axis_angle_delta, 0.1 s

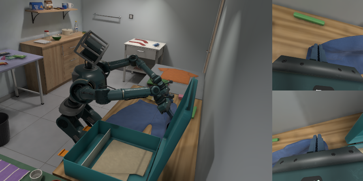R 664 -363 982, 68 -17 -71, -25 -97 -1, 3. L 693 43 883, 67 -19 -72, -27 -96 1, 3. Base. Camera 475 -1389 1646, -5 89 -45, 99 10 9

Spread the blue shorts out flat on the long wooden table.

right position: -0.1 0.0 0.1; rotation: -0.40 -0.91 -0.15 0.1; gripper: 0.5
left position: -0.1 0.0 0.1; rotation: 0.45 -0.88 0.14 0.1; gripper: 0.0
base: -4.4 1.2 0.1
